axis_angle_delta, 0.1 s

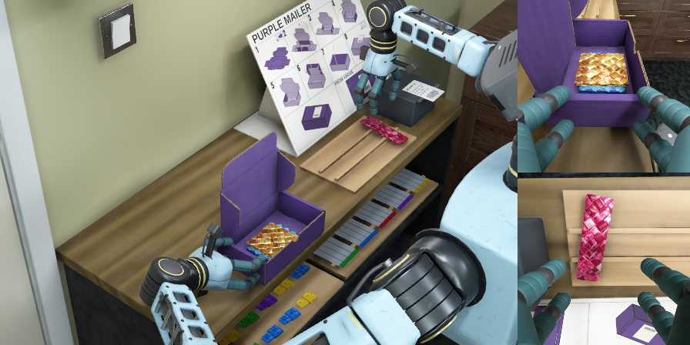R 594 -422 903, -1 2 -100, -9 100 2, 67, tips 18 -42 131, 19 41 131, -19 42 131, -19 -42 131. L 487 139 851, 8 -90 -43, -100 -9 0, 60, tips 18 38 131, 19 -38 131, -19 -38 131, -19 38 131. Base. Camera -275 907 1879, 54 -58 -61, -73 -69 1

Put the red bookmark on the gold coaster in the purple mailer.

right position: 0.8 -1.4 -0.2; rotation: -0.93 -0.37 -0.07 1.0; gripper: 6.7; thumb: 0.0 0.0 0.0; index: 0.0 0.0 0.0; middle: 0.0 0.0 0.0; ring: 0.0 0.0 0.0
left position: -0.2 -0.1 -0.9; rotation: 0.98 0.08 -0.17 1.1; gripper: 6.7; thumb: -0.2 0.5 0.0; index: 0.0 0.0 0.1; ring: 0.0 0.1 0.0
